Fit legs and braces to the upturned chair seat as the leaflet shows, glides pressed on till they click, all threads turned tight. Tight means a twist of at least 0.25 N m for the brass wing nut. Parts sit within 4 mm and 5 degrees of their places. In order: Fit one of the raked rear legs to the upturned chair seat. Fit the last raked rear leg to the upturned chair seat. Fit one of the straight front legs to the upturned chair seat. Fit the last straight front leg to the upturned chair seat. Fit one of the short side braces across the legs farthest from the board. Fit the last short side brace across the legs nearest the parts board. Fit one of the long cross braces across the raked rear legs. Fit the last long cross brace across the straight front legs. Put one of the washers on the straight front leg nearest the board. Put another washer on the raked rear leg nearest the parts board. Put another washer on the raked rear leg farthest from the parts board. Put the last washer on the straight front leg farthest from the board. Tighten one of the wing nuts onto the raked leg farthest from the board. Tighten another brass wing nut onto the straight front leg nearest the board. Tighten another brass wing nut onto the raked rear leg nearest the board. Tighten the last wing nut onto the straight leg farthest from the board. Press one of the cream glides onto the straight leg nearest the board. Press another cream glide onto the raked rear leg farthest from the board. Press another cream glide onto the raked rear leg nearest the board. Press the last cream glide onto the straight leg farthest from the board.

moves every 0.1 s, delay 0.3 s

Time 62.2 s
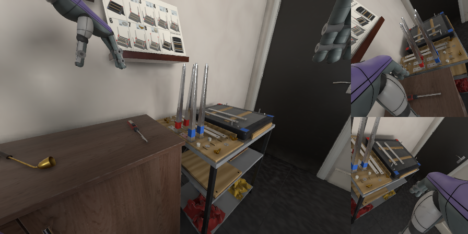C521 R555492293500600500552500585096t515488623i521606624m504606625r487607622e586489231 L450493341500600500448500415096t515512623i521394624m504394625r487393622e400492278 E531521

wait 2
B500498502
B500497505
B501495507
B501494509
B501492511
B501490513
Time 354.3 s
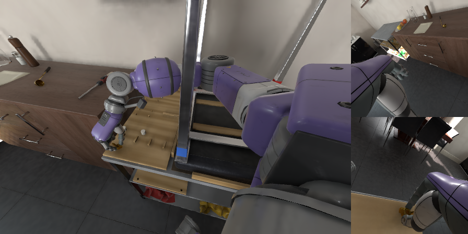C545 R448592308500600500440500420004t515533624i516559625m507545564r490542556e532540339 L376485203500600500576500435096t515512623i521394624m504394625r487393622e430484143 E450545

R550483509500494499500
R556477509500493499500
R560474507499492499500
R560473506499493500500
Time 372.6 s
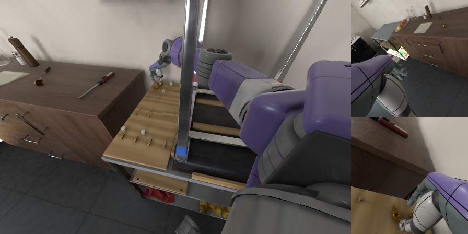C545 R473588416500600500418500557019t515523624i515570626m506544574r490540566e529536340 L376485203500600500576500435096t515512623i521394624m504394625r487393622e430484143 E450545

R498514497
R499513499
R500511500
R500507500
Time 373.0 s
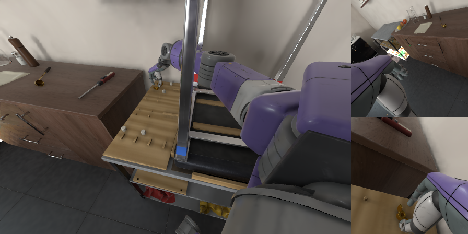C545 R472592414500600501418500557019t515523624i515570626m506544574r490540566e531537340 L376485203500600500576500435096t515512623i521394624m504394625r487393622e430484143 E450545

R500504500
R499503500
hold
hold
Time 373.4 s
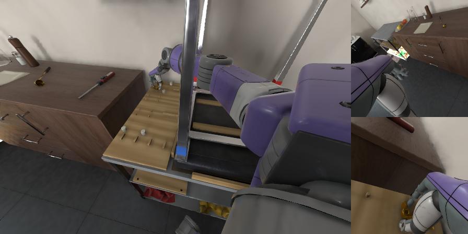C545 R472596414500600501418500557019t515523624i515570626m506544574r490540566e530539339 L376485203500600500576500435096t515512623i521394624m504394625r487393622e430484143 E450545

Ri500499500
Rt500505500i500495500
hold
Ri500494500
Rt500504500i501494500
Ri501494500
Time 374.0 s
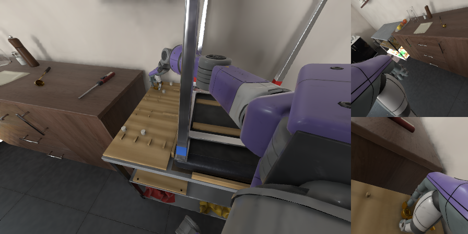C545 R471596414500600501418500557017t515524624i515569626m506544574r490540566e530540339 L376485203500600500576500435096t515512623i521394624m504394625r487393622e430484143 E450545

Rt500504500i501493499
Rt499504500i500493499
Rt500499500i500498500
Rt501504498i501494498m500500499r500500499
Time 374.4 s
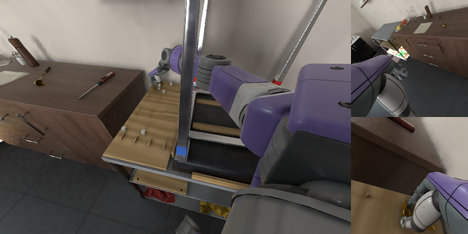C545 R471596414500600501418499557009t515530624i516563626m506544574r490540566e530540339 L376485203500600500576500435096t515512623i521394624m504394625r487393622e430484143 E450545

Rt501510497i501490497m500500497r500500497
Rt501514496i502488495
Ri502489496m500500497r500500497
Ri502488496m500500497r500500497
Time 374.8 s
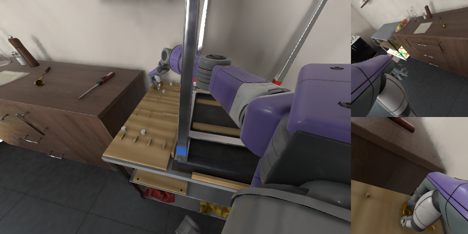C545 R471596414500600501418500557006t515530624i516560626m506544574r490540566e530540339 L376486203500600500576500435096t515512623i521394624m504394625r487393622e430484143 E450545

Rm500500497r500500497
Rm500500497r500500497
hold
Rt503513496i502489496m500500497r500501497
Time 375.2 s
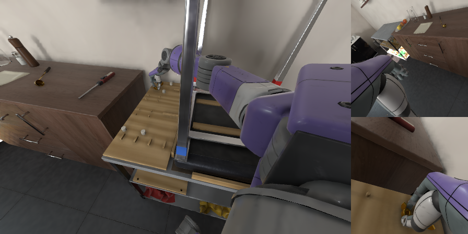C545 R471597414500600501418500557004t514532624i516558625m506544570r490540562e530540339 L376485203500600500576500435096t515512623i521394624m504394625r487393622e430484143 E450545

hold
Rm500500497
R500496500m500500497r500501499
R500489500
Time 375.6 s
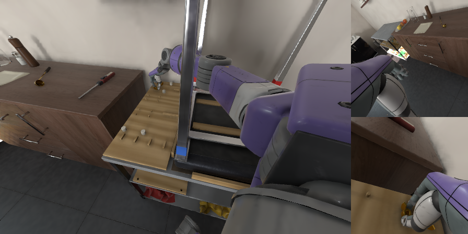C545 R471597414500600501418500557005t515532624i516558625m506544567r490541558e530540339 L376485203500600500576500435096t515512623i521394624m504394625r487393622e430484143 E450545

R503483500
R508480498m500501499r500501499
R518477493501501500500
R527475487
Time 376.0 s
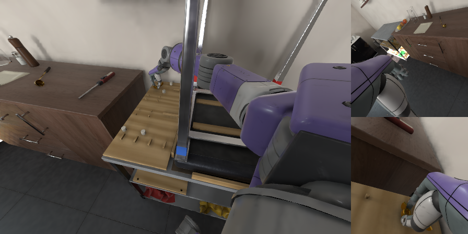C545 R472594414500600500418500557004t515532624i516559625m506544563r490542556e530539339 L376485203500600500576500435096t515512623i521394624m504394625r487393622e430484143 E450545

R536473480501500500500e559484496
R543472474501499500500
R547475468
R549476464500498500500
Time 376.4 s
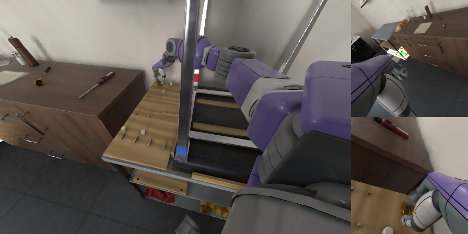C545 R480584410500600502418499558005t515532624i516559625m506545563r490543556e544535340 L376485203500600500576500435096t515512623i521394624m504394625r487393622e430484143 E450545

R550478463500495500500
R550480465499494500500
R549483471497493500500
R547486479497493500500
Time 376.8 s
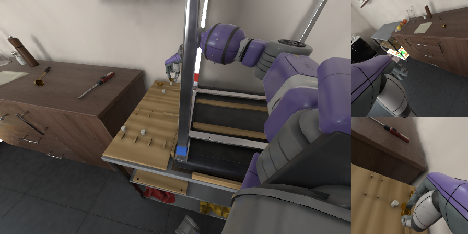C545 R500573397500600504417498556005t515532624i516559625m506545563r490543556e571529333 L376485203500600500576500435096t515512623i521394624m504394625r487393622e430484143 E450545

R539491489497494500500
R531497498497496500500
R521503503
R512509504499499500500
